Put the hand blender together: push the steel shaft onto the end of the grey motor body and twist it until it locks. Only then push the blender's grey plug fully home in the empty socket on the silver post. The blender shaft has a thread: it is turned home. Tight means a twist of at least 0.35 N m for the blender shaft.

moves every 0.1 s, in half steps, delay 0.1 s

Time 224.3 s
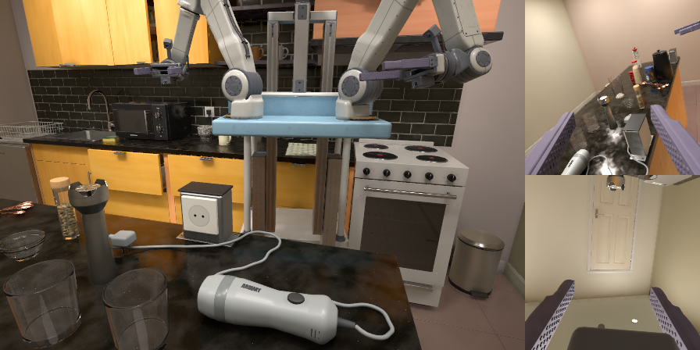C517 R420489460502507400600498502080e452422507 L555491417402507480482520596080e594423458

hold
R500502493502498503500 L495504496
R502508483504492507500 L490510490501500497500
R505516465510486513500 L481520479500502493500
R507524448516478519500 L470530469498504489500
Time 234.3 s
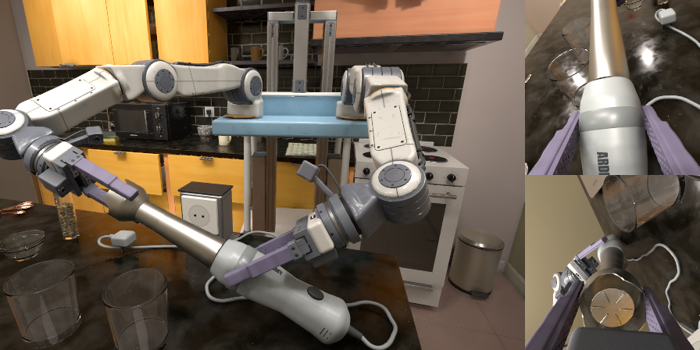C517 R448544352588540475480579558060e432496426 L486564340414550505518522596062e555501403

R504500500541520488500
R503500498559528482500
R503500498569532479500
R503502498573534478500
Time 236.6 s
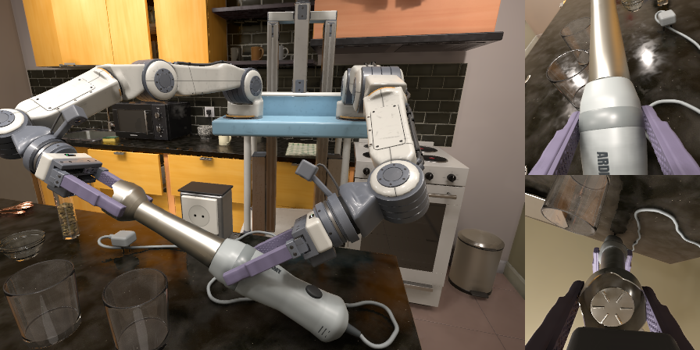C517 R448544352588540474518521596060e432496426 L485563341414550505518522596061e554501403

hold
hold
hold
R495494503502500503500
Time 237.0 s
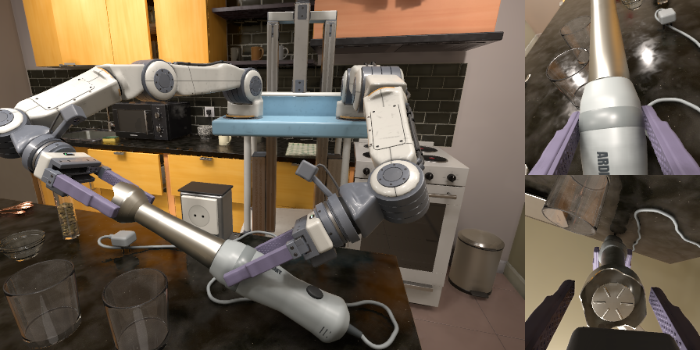C517 R447543352588540474519521596080e432496426 L485564341414550505518522596061e554500403

R486482508502502511500
R473464513504504519500
R458446520505506529500
R454452524508508537480 L500502500500498500500
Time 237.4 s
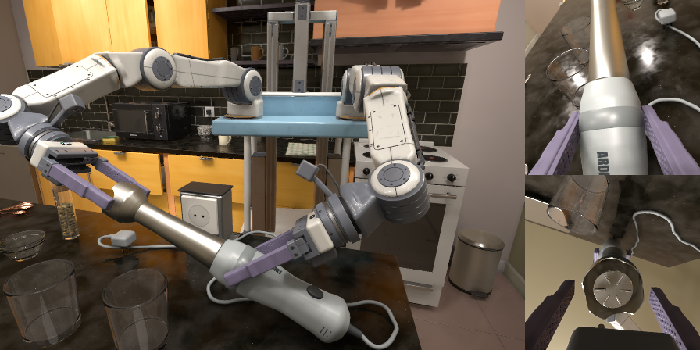C517 R444540354584547474519521596080e431490427 L486564341414550505518522596061e554500403

R462474527511508542500 L496508500499498494500
R477504527512506544500 L488520500495498484500
R486522527512504544500 L479534500492498475500
R488530528513504546500 L478542501490498467500
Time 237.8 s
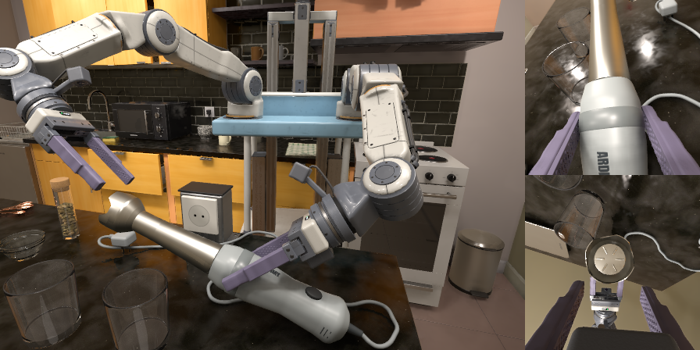C517 R438536358569567474518519596060e434470431 L485567340417556503519522596061e553499403

R488532528514504545500 L479544503489498465500
R490534527514506545500 L484542500491498468500
R489534525513506543500 L488536500491500473500
R487532526512506544500 L493530500493500476500
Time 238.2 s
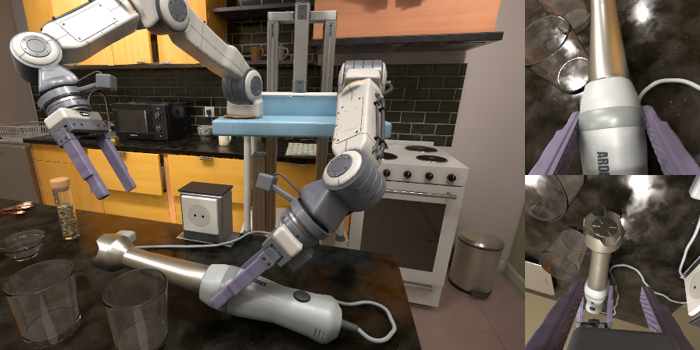C517 R436542363548585478516516597060e440458433 L481575341430572499522523595061e547498405

R487530526513504543500 L494526501493500481500
R488530528513504543500 L496522500495500487519
R488530528514504545500 L498512501
R488528528513506546500 L500504500499500498500
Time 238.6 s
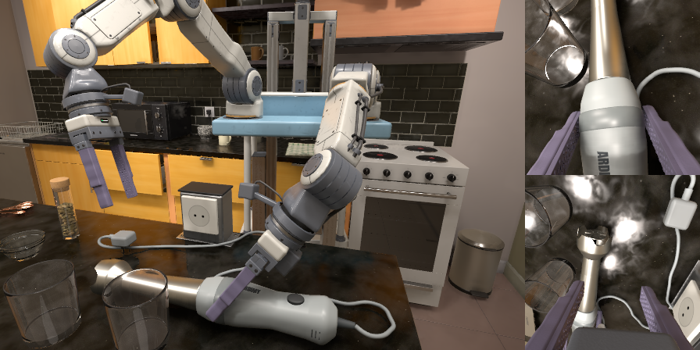C517 R434548367524596484515512598060e447451434 L480579341438579496525525594078e543499406

R487528526512506544500
R487526526512506544500 L505494501
R487526526513504543500 L511478503
R487524526513504543500 L522454501
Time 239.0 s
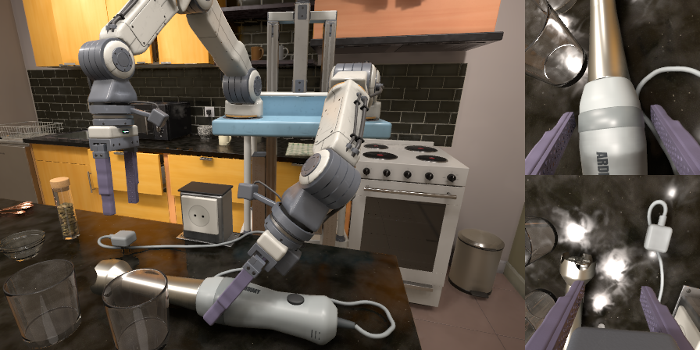C517 R431553372497600491516509598060e455447433 L480579341439579496525524594080e542499406

R487524526513504543500 L534428503
R487524526513506543500 L541408504
R487524526513506546500 L542396505
R487524526513506546500 L537404504
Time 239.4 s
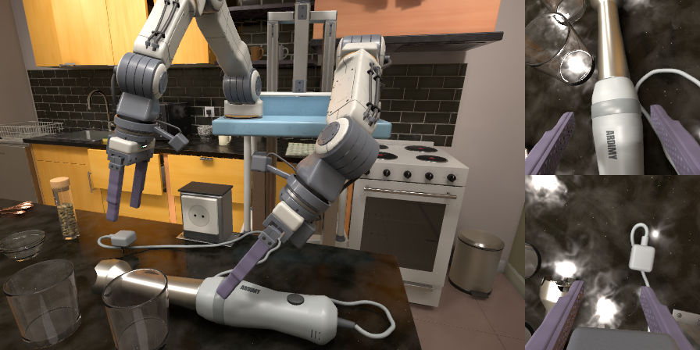C517 R430557376472596500517505598060e461448431 L486567341439579495525525594080e545486406

R487522526513506546500 L527424503
R487520526512506544500 L517450502
R487520526512506544500
R488520528512504544500
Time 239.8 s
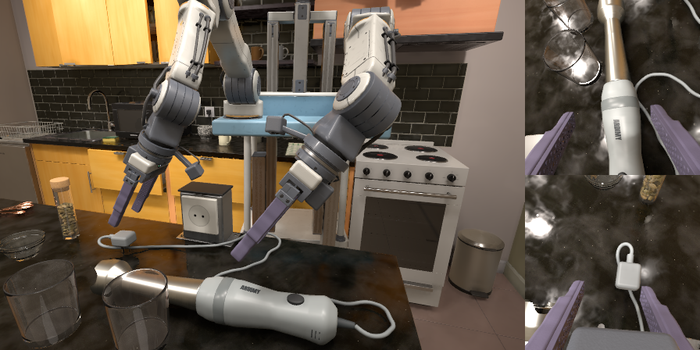C517 R427561381448585508519502598060e468452425 L490554342439579496525525594080e549474408

R490518527512504544500 L501498502
R492516523511504540500
R494512517509504532500
R495508512506502522500
